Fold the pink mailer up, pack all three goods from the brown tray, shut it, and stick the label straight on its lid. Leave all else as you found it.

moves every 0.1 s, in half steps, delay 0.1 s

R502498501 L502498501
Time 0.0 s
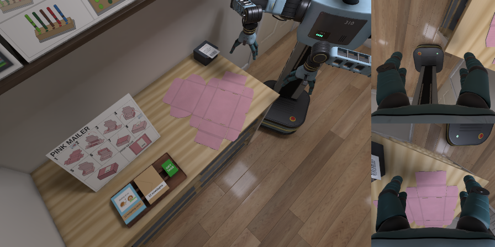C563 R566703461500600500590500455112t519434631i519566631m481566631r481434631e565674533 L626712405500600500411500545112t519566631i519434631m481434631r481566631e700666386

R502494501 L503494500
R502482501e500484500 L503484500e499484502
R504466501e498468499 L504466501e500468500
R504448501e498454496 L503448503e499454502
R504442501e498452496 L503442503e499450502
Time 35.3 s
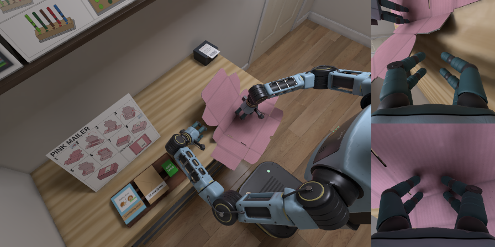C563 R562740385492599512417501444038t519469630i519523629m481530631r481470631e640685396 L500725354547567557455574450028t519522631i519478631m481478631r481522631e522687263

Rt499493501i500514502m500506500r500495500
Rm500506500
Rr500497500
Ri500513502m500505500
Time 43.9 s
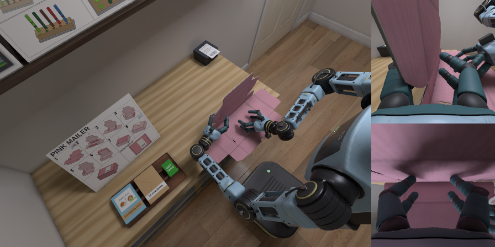C563 R562737374445558560426500433063t519460631i519539631m481540631r481460631e646690393 L529718368559498581580509441024t519519631i519479632m481481631r481520631e544704266

Li500502499
Li500502499
Rt503500500
Ri500508500 Li500502499
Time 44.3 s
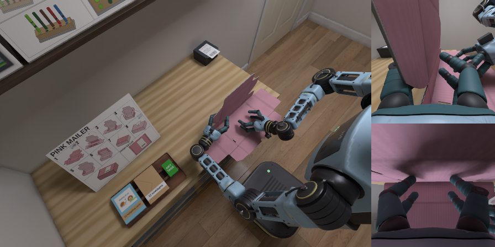C563 R562737374445558560426500433063t519460631i519539631m481540631r481460631e646690393 L529718368560498580580511441023t519519631i519480631m481481631r481520631e544704266

L497502500
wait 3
Ri500508501 L509506489513508516500
L522510476528516533500
Rt503499501 L530516465539522544500
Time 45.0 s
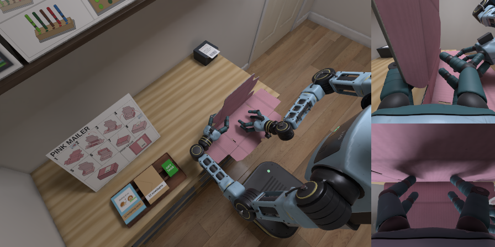C563 R562737374445558560426500433063t519461631i519540631m481540631r481460631e646690393 L529718367560498580579513440023t519519631i519480631m481481631r481520631e544704266

L536518462542524550500
L535522464540524553500
L533526465536524555500
Ri500509500 L531528468533524555500
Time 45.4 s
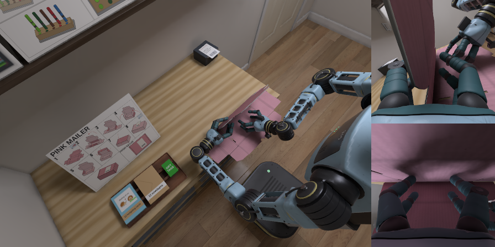C563 R562737374445558560426500433063t519460631i519539631m481540631r481460631e646690393 L534720362569498572566542438023t519519631i519480631m481481631r481520631e544704266

L528530471530522552500
L526530475527520550500
Ri500510500 L523528478523518544500
L515522484516512531500
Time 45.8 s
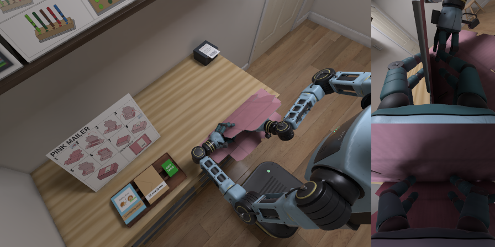C563 R562737374445558561426500433063t519460631i519539631m481540631r481460631e646690393 L540726355578509562537573443023t519519631i519480631m481481631r481520631e544704263

L508512493509506518500
hold
Rt502498500
Li500503499
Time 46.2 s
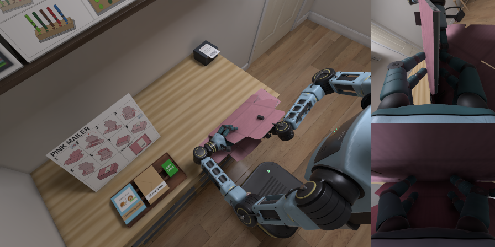C563 R562737374445558561426500433063t519461631i519539631m481540631r481460631e646690393 L542728353579516560523582447024t519519631i519479631m481480631r481520631e544704262

Li500504499
Lm500501500
hold
Ri500511501
hold
Rt503498500 Li500505499
Ri500511500
hold
Ri500512500
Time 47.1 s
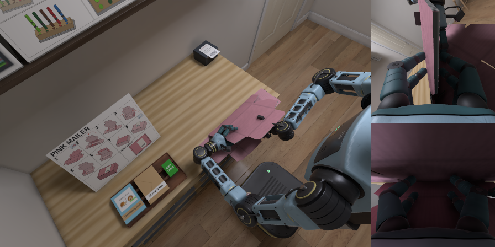C563 R562737374445558560426499433063t519460631i519539631m481540631r481460631e646690394 L542728353579516559523582447024t519519631i519479631m481480631r481520631e544704262

L492492509491494482500t500503500i500503500m500499500r500502500
L477474525474484453500i500502500m500498500e492496517
L460460543458474428500r500502500
L449456554447466416500
Ri500512499 L444464560441462414500i500500499
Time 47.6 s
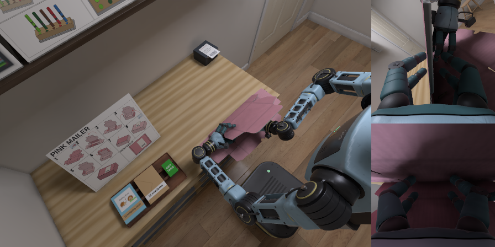C563 R562737374445558560426500433063t519460631i519539631m481540631r481460631e646690394 L539725356577507563542569441026t519522631i519480631m481479631r481521631e543704264

Ri500513499 L441472563434462416500
L437482562432462419500i500499500
L435490558429464425500i500499500
L425496526439468438500i500499500
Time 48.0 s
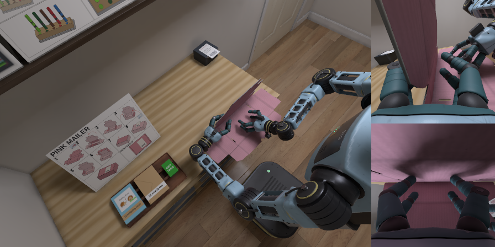C563 R562737374445558560426500433063t519461631i519540631m481540631r481460631e646690393 L530719367563499577576517438026t519522631i519480631m481478631r481522631e543703267

L410500474459478459500i500499500
Rt503497500 L399502428477488481500i500499500
L399504405490496497500
R497524503493500492500 L415504421504510521500
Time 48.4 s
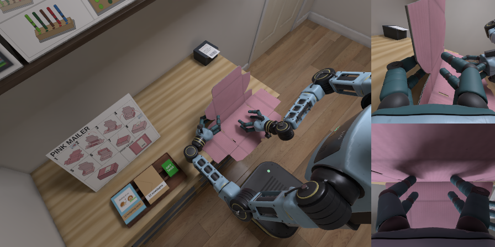C563 R562737374445558560426500433063t519461631i519540631m481540631r481460631e646690393 L518719368553505585583479449028t519522631i519479631m481478631r481522631e538701265

R496524505483500483500i500513500 L444506452517526549500
R495524509473500473500t502497501 L465508482527536578500
R494524511467502468500 L480510499529540595500
R494526511465502467500 L483510502531540602500e463464517
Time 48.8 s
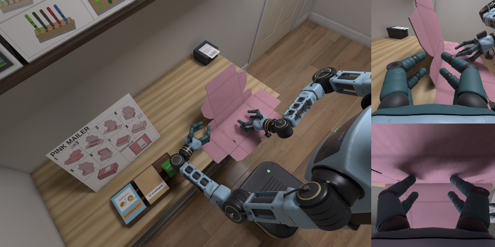C563 R562737374449565556426500433063t519460631i519539631m481540631r481460631e646689394 L505720355559513580580499441028t519522631i519478631m481478631r481522631e531695266

R494526511465502467500 L484508500531544602500
R494526511465500470500i500513501e484484510 L486508499533548599500
R494526511465500470500 L486508501533552596500
R494526511465500470500 L486508501533554593500
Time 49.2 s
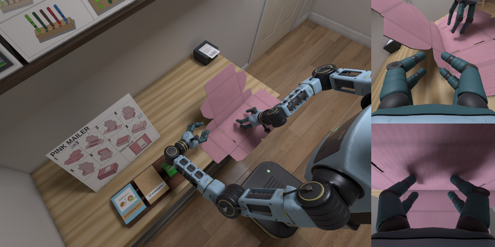C563 R561737376461581543426501433063t519461631i519540631m481540631r481460631e643686397 L503721355563532570555546430028t519522631i519478631m481478631r481522631e525690269

R492526509467502468500t502496500 L486508501532556590500
R494526508468502469500t502495500i500513500 L487508500532556590500
R494526508470502470500 L488508498534554592500
R495524506475502477500t501496500 L491506498530542578500
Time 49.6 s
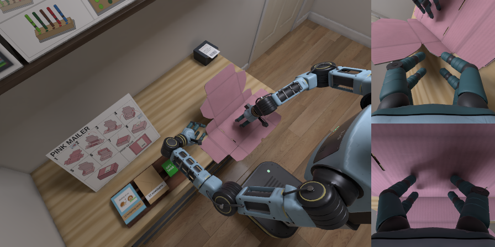C563 R560738377479595523426500432064t520460631i519540631m481540631r481460631e640683398 L500724355559556558491576436028t519522631i519478631m481478631r481522631e522687270

R497522503484502485500 L494504498519526549500
L498500499508512522500
Rt500496501
L502500501
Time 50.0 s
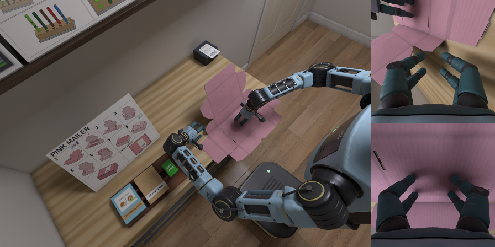C563 R559739378490599510427500432065t520460631i519541631m481540631r481460631e637682397 L498725354548567556454574451028t519522631i519478631m481478631r481522631e522687266

Rt499496501
R503516500i500511500 Lt500495500i500504500m500505500r500495500
R503510500
R503500500t499497500 Lt500495500i500504500m500505500r500495500
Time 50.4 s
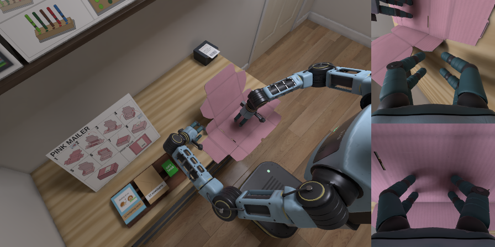C563 R559739378491599511426500433066t520460631i519541631m481540631r481460631e636682397 L499725354548567556453574451027t519521631i519479631m481479631r481521631e522687266

R503494503i500510500 Lt500495500i500504500m500505500r500495500
R506488505503502503500t499497500i500506500 L502504504t500495500i500504500m500505500r500495500
R521488509t499500500i500499500 L494524523t500495500i500504500m500505500r500495500
R532494511t500502500i500492500 L488546547500498503500t500495500i500504500m500505500r500495500
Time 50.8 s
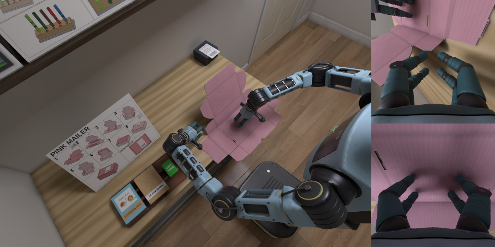C563 R559739378491599511426500433077t519457631i519550631m481540631r481460631e637682398 L498725355549567556454574451017t519516631i519483631m481484631r481516631e522687266

R530506511500500500500t500503500i500490500 L499556561499496504500t500495500i500504500m500505500r500495500
R517518508 L521554560t500495500i500504500m500505500r500495500
R507522503 L543546552t500495500i500504500m500505500r500495500
R504520498 L554538538500500503500t500495500i500504500m500505500r500495500
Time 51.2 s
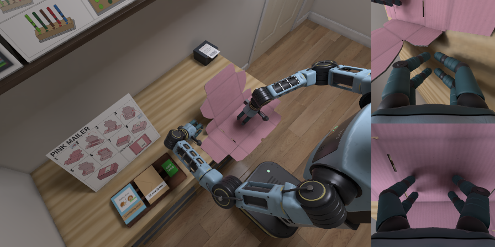C563 R563739380490599512425500433067t518459632i519543631m481540631r481460631e641682399 L498733363548568556454574451005t519509631i519488631m481490631r481509631e523686276

R504518498i500498500 L552520506502506501500t500497500i500504500m500504500r500496500
Rt500501500i500497500 L541502474502512501500i500504500
L538488453502512507500i500505500e500518436
Rt501502500 L541482449504510511500t500495497i500507497m500508496r500492496
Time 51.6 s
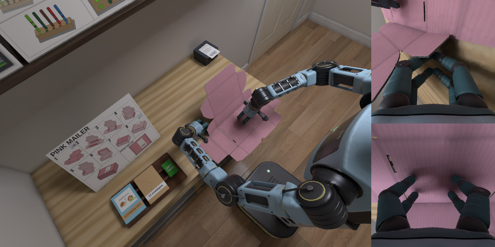C563 R563739380490599512425500434067t518459631i519542631m481540631r481460631e641682399 L506737366548568555452573452000t519505632i519491631m481493632r481507632e526689276

Ri500496501 L552478455506506515500t500493497i500509496m500512495r500489495
L560478464506504515500t500496498i500504497m500506497r500494497
Ri500496501 L569480478506504515500i500504498m500507498r500494498
Rt501503500i500495501 L573486489506504515500m500506497
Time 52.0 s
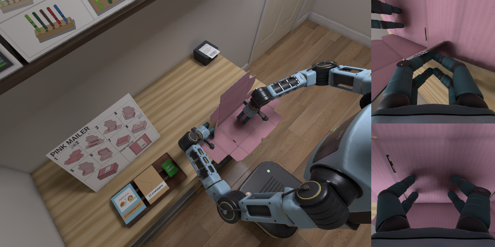C563 R563739380490599511425500433067t518459631i519542630m481540631r481460631e641682399 L513734358545571555444570456000t519504631i519493631m481494631r481506631e527693262

L577492500503504515500i500504498r500494497
L577496506500502516500r500494497
Rt501504501i500494502 L576502515492500517500m500505497
L571510524485496519500
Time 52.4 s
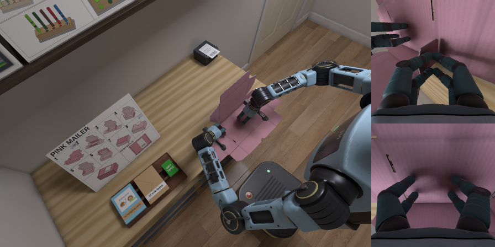C563 R563739380490599511426500433067t519459630i519542630m481540631r481460631e641682399 L525732357539574556437565458000t519504631i519492631m481494631r481506631e530695255

L559516538479494519500t500498499
Ri500493501 L545522552475494521500i500504498r500495497
Rt500505501 L527522563474494520500
R504518498 L512520564475494521500m500504498
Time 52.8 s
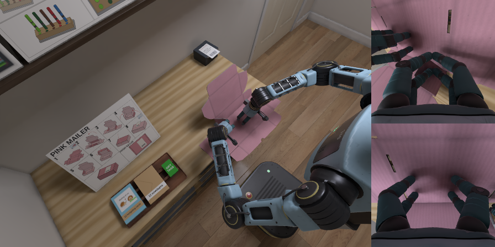C563 R563739380490599511426500433067t519459631i519541631m481540631r481460631e641682399 L535735362529583549431553450000t519505631i519492631m481494631r481506631e532696261

L504512547483496515500r500495498
Ri500492500 L499504520
Rt501505500 L493490477508502493500
L485478442524506480500r500496498
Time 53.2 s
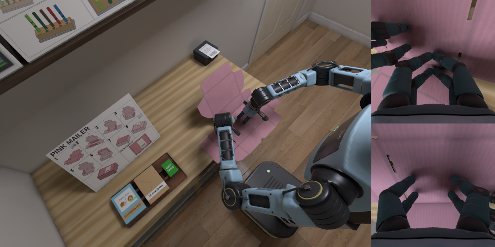C563 R563739380490599511425500433066t518459632i519542631m481540631r481460631e641682399 L537738370520590540429541443000t519505631i519492631m481494631r481506631e532695273

Rt501505500i500491501 L462470426533508472500
Ri500490501 L440468431537510473500i500503498
L430476446529506490500m500504498
Rt500506500i500490500 L437488457517500511500
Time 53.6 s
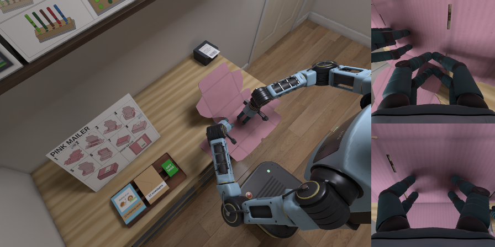C563 R563739380490599511425500433066t519459631i519542631m481540631r481460631e641682399 L533734362530582549432554451000t519505631i519492631m481494631r481507631e530695259

L457498458506494531500
L485504455499490540500t500498499
Ri500490500 L535508441493488543500i500504499
Rt500507500 L585510430489484545500
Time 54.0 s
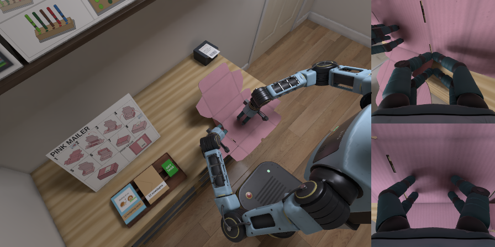C563 R563739380490599511425500433066t519459631i519541631m481540631r481460631e641682399 L523732354522579557427552456000t519504631i519491630m481494631r481507631e529693248

Ri500489500 L618512421486482546500
L632512419488482544500e560522445
R503518500495500493500 L636518427492480542500
R502518501489500488500 L638526437496480540500
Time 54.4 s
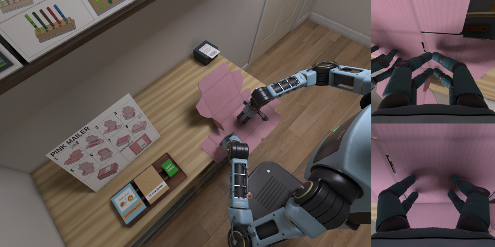C563 R563739380490599511425500434066t518459631i519541631m481540631r481460631e641682399 L538735341495585552421528446000t519504631i519491630m481494631r481506630e535693236

R500520503484498485500t501507500 L642532445500478541500
R500518503483498483500i500489501 L641536449501480540500
R502516504483500483500 L626542458502482535500m500503498r500497498
R499514504484500485500i500489501 L599550470502486530500t500495497i500508496m500508496r500492496
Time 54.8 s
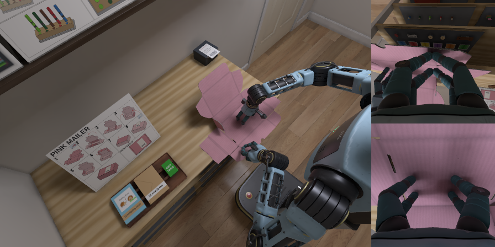C563 R563740380497600504425500433065t519460631i519541631m481540631r481460631e638682398 L557739332473583549423511438000t519505631i519491631m481494631r481506630e552700232

R499514504485500483500 L558562488504492521500t500498499i500503499m500503499r500497499
R499512504485500483500t499497500r500500501 L523570503m500503499r500497499
R500514503487500487500t499495500i500506499 L497568516503500505500
Rt499495500i500509499 L484558523503500503500
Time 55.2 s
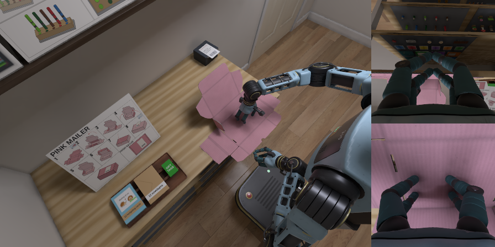C563 R563740380506600493426500433049t519466631i519530632m481540630r481461630e634681397 L572749327455575548427500432000t519505630i519492630m481493630r481507630e563704232

R502516501t500497500r500499501 L473540530
Ri500505500 L471524533
Rt500499500 L476510527
Rr500499502
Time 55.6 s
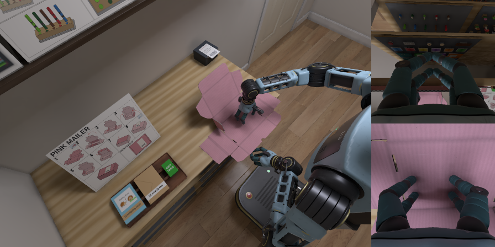C563 R563740380508599491426500433062t519461631i519539631m481540630r481461630e634681397 L569757331454574549427500432000t519505630i519491631m481493630r481507630e563705236

Rm500500501
hold
Rm500500502
hold
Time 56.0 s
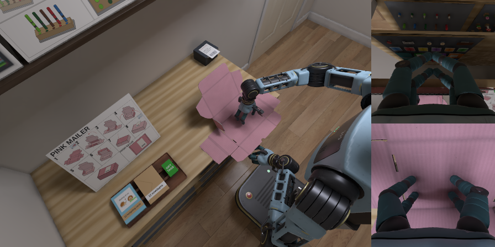C563 R563739380508599491426500433063t518460631i519540631m481540631r481461631e633681397 L567757333454574549427500432000t519505630i519491631m481493630r481507630e562706237

L500490500500502497500
R502522501m500500501r500498501 L501470498499504494500
R502524501 L503452497501506493500
L503442497500506490500
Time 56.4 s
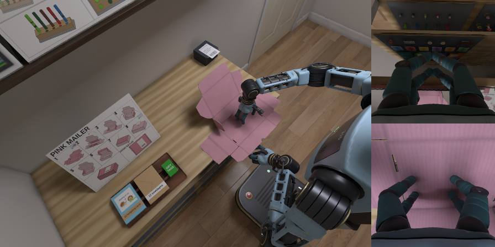C563 R563739380508599491426500433063t518460631i519540631m481540631r481461631e634681397 L567755333455574550426501433000t519505630i519491631m481493630r481507630e562705236

L499440502502506488500
L491438508500508487500
L482438516501510486500
L477440522501510483500
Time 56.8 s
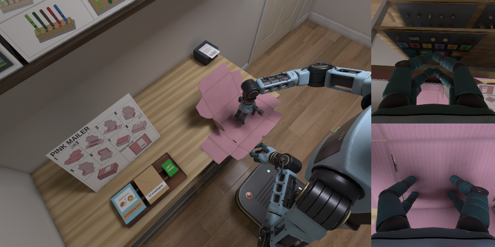C563 R563739380508599491426500433063t518460631i519540631m481539631r481460631e633681397 L568744332463577552423507436000t519505630i519491631m481493631r481507630e559704234

L473446527500512477500
Rm500501501 L468450530499512473500
L463456537495514468500
L457460540495514462500
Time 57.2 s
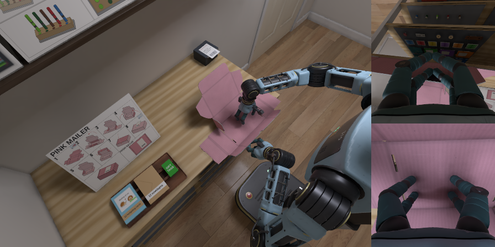C563 R563739380508599491425500433063t518460631i519540631m481539631r481460631e633681397 L565737336475581554421515441000t519505630i519491631m481493631r481506630e553702235

L455466546493514461500
L453472549492512462500
L454484550489508466500
L455496549487504472500
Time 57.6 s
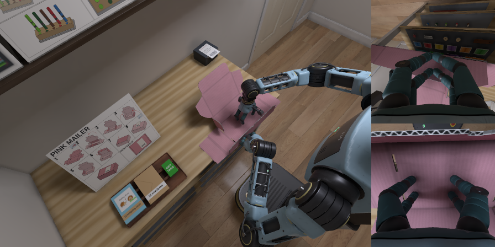C563 R562739380507599492425500434063t518460631i519540631m481540631r481460631e634681397 L559731341497586551421529446000t519505630i519491631m481493631r481507630e545701241

Rm500501501 L458508546486502479500
Rr500498500 L459516544485500483500
L467516538487500487500
hold
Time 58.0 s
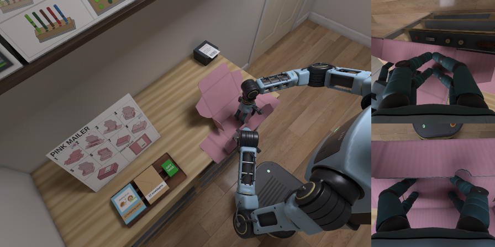C563 R562739381507599492425500434063t518460631i519540631m481540631r481460631e633681397 L552732349511590543425536444000t519505630i519491631m481493631r481506630e541701251

hold
Rr500499501
Rm500502501 L494506511
hold
L506502499505500504500
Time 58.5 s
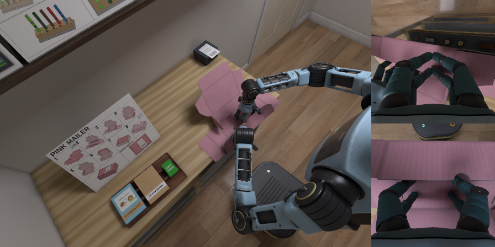C563 R562740381507599491425499434063t518460631i519540631m481540631r481459631e634681397 L550732350513590541426537443000t519505630i519491631m481493631r481505629e540701254

L526494477513500513500m500503498r500499500
L545492457518498522500
L558496444519496528500
R507522498497498495500r500499502 L559504440516494531500
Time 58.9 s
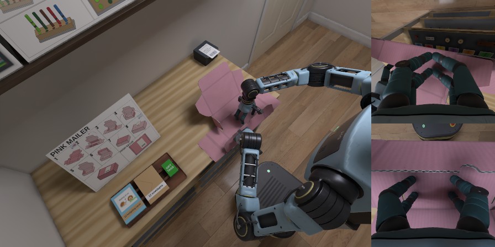C563 R562740381507599491425500434063t518460631i519540631m481540631r481460631e634681397 L554731346506588547424534446000t519505630i519491631m481492630r481505630e541701248

L557516443512492536500
L532518441505496519500
L493510435499504489500
Rr500499501 L454500429493512461500
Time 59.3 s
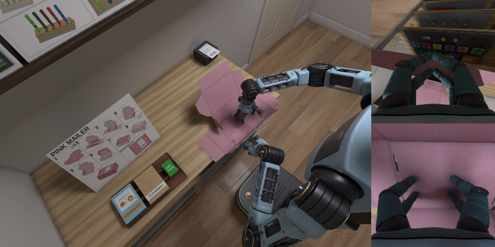C563 R562739381507599492425500434063t518460631i519540631m481540631r481460631e633681397 L562733337491584553421526445000t519505630i519491631m481493630r481506630e546700236

L432494425493514451500r500498499
L437488438496510458500
L458490463500504474500i500504499
Rm500501501r500499501 L480494489500502487500m500504499
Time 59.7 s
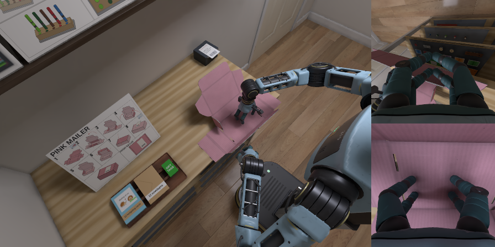C563 R562739381507599492425500434063t518460631i519540631m481540631r481460631e634681397 L554733325513586550424541449000t519505631i519491631m481493630r481506630e534682223

L494498501
Li500504498
hold
L499502502
L486508504498502496500
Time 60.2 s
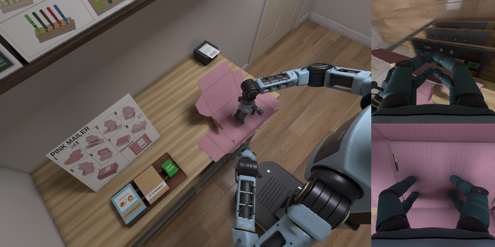C563 R562739381507599492425500434063t518460631i519540631m481540631r481460631e634681397 L552732323518585550426545450000t519505631i519492631m481493630r481506630e532677221

L474516507496504492500
L463520511496506489500i500503499
L457522512494508488500
L451512519497506487500
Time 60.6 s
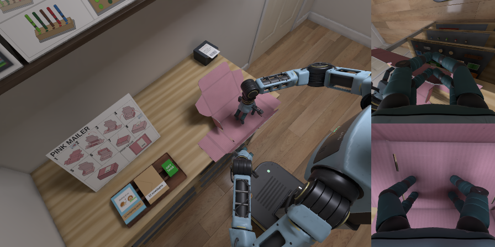C563 R562739381507599492425500434063t518460631i519540631m481540631r481460631e634681397 L548734324522585548427547450000t519505631i519492630m481493630r481506630e531678222

L445500527499504486500
L446492538500502484500r500497499
L454486550500502484500
L465486559499502486500
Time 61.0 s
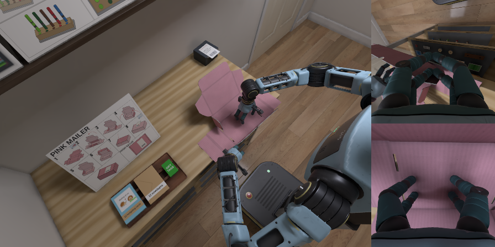C563 R562739381507599492425500434063t518460631i519540631m481540631r481460631e634681397 L541735326529584546429551452000t519505631i519492631m481493630r481506630e529680227

Rr500500501 L476486565500502487500
L489490568500500487500
L500492570500500490500
L510494570496500492500
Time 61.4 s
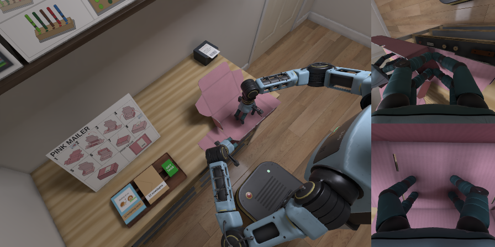C563 R562739381507599492425500434063t518460631i519540631m481540631r481460631e634681397 L535733336537581545433557453000t519505631i519492631m481493630r481507630e527686237

L517498571493500497500
L526504567484500500500
L532508562479498506500
Rm500501502 L544516551474498510500
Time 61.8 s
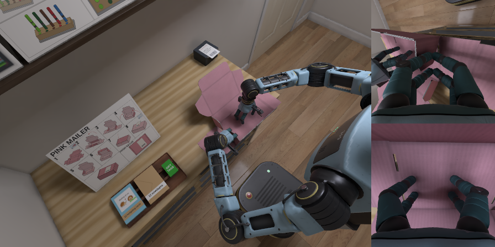C563 R562739381507599492425500434063t518460631i519540631m481540631r481460631e634681397 L537733348541581542436559451000t519505631i519492630m481493630r481507630e527691250

L554520536473498511500
L560524518474498510500
L560524502477500510500
Rm500501501 L544518497484500507500t500498499
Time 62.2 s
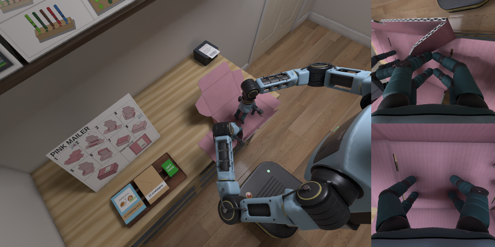C563 R562739381507599491425500434063t518460631i519540631m481540631r481460631e634681397 L545736355536588530433547442000t519505631i519492630m481493630r481507630e528693263

L520508498492500504500
L482492501507500498500
L452478499519500492500
L436470484530500488500
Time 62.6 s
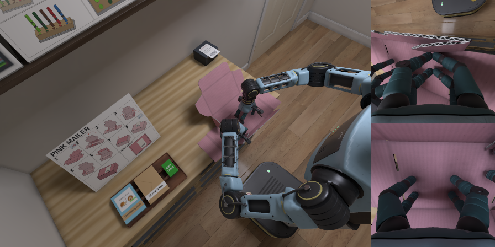C563 R562739381507599491425500434063t518460631i519540631m481540631r481460631e634681397 L550738354534591525432542439000t519505631i519492631m481493630r481507630e529694265

L435468466533500488500
L450476441529502493500
L466484424524500499500
L486496409514500509500
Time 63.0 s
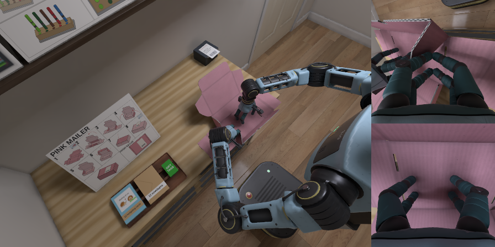C563 R562739381507599491425500434063t518460631i519540631m481540631r481460631e634681397 L541733351539584538435554447000t519505631i519492631m481493630r481507630e527691253

L501502406505500517500
L507504431499500514500
L507502462
hold
